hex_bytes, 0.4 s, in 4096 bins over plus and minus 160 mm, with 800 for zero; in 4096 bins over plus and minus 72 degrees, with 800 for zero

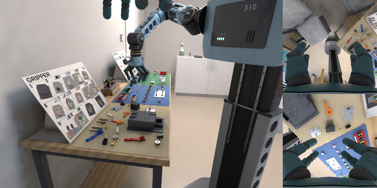R -29 229 881, 0 100 0, -77 1 64, 57, tips 19 -36 118, 19 36 119, -19 36 119, -19 -37 119. L -17 -47 294, 0 100 0, -50 0 87, 112, tips 19 66 131, 19 -66 131, -19 -66 131, -19 66 131. Base. Camera 401, 0 33 94, 100 0 0

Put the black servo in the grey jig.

7D8812C4F7FB7FD7987E0800800800800800800800800800800800800804801802800800800000800800800800800800800800800800800800800800800
